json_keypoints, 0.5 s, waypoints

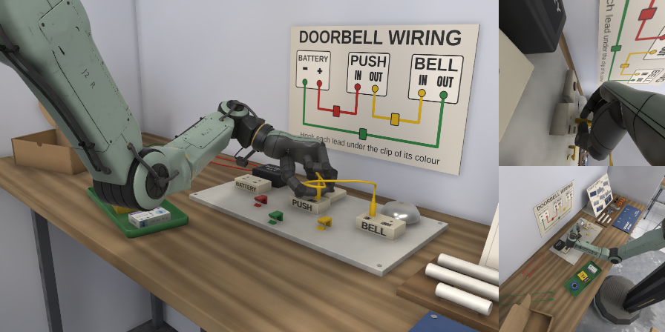R 645 -60 48, -29 -71 -64, 85 -50 17, 0, tips 19 43 128, 25 67 130, 8 54 75, -14 52 68. Camera -110 -547 377, 71 65 -29, 67 -74 0
{"arm": {"points": [679.8, 25.2, 124.4, 636.0, -55.5, 46.5, 653.0, -65.5, 49.8], "thumb": [19.5, 43.4, 128.2], "index": [24.7, 67.0, 129.9], "middle": [8.2, 54.2, 75.3], "ring": [-14.2, 52.1, 67.7]}}

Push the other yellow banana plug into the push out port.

{"arm": {"points": [678.5, 24.5, 124.4, 633.8, -55.9, 46.7, 650.9, -65.9, 49.8], "thumb": [19.2, 42.1, 128.5], "index": [24.5, 67.9, 130.0], "middle": [8.2, 54.2, 75.2], "ring": [-14.3, 52.1, 67.7]}}
